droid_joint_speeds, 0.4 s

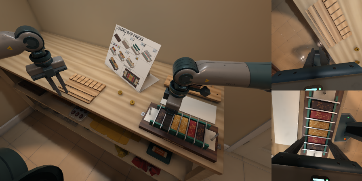R joints 90 22 -94 119 -92 87 17, 475 -33 68, 0 -1 -100, -99 17 0, 104. L joints 130 84 -127 122 -85 90 90, 429 490 125, 0 0 -100, 80 -59 0, 20. Torso joints 695. Base. Camera 132 26 562, 67 20 -72, 29 -96 0

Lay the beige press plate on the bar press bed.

[0.08, 0.06, 0.08, -0.13, 0.11, 0.04, -0.19, 0.28, 0.00, 0.00, 0.00, 0.00, 0.00, 0.00, 0.00, 0.85, 0.000, 0.000, 0.000, 0.000]
